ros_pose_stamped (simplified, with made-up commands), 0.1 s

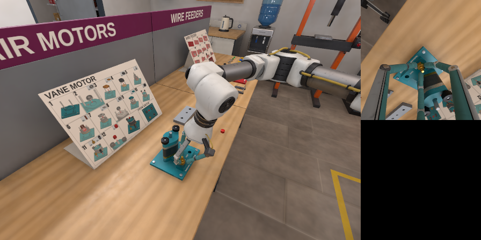R 571 -141 904, 26 -3 -96, 95 16 25, 23, tips 0 -19 199, 15 9 198, -15 9 198. Base. Camera 442 228 1377, 29 -74 -61, -92 -40 4
pose: {position: {x: 0.5711, y: -0.1406, z: 0.9036}, orientation: {x: 0.642, y: 0.755, z: 0.075, w: 0.110}}
gripper: {position: 0.0227}
thumb: {thumb_x: 0.0000, thumb_y: -0.0188, thumb_z: 0.1987}
index: {index_x: 0.0145, index_y: 0.0087, index_z: 0.1984}
middle: {middle_x: -0.0150, middle_y: 0.0089, middle_z: 0.1981}
base: {forward: 0.0000, left: 0.0000, turn_left: 0.000}

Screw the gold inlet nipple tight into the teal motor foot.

pose: {position: {x: 0.5741, y: -0.1395, z: 0.9100}, orientation: {x: 0.643, y: 0.757, z: 0.040, w: 0.107}}
gripper: {position: 0.0210}
thumb: {thumb_x: 0.0000, thumb_y: -0.0177, thumb_z: 0.1991}
index: {index_x: 0.0136, index_y: 0.0080, index_z: 0.1992}
middle: {middle_x: -0.0141, middle_y: 0.0083, middle_z: 0.1989}
base: {forward: 0.0000, left: -0.0001, turn_left: 0.000}
